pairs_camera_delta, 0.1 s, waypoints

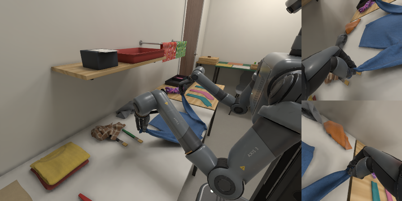R 260 -59 1115, -1 90 44, -72 -31 62, 0, tips 15 37 124, 24 51 125, 6 50 125, -13 48 121. L -33 141 689, -1 90 43, 20 43 -88, 0, tips 14 -36 124, 24 -50 125, 6 -52 126, -13 -47 121. Base. Camera 1317, 2 -90 -43

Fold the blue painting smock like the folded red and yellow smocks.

R: position x=+55 y=-7 z=+21 rotation rx=+0.1 ry=+7.2 rz=+3.2 thumb thumb_x=+9 thumb_y=+43 thumb_z=-24 index index_x=-2 index_y=-25 index_z=-14 middle middle_x=+0 middle_y=-14 middle_z=-8 ring ring_x=+0 ring_y=+0 ring_z=+0 | L: position x=+5 y=+27 z=-49 rotation rx=-0.2 ry=-8.0 rz=-4.1 thumb thumb_x=+9 thumb_y=-42 thumb_z=-24 index index_x=-2 index_y=+25 index_z=-14 middle middle_x=+0 middle_y=+15 middle_z=-9 ring ring_x=+0 ring_y=+0 ring_z=+0 | base forward=-1 left=+0 turn_left=+0.0
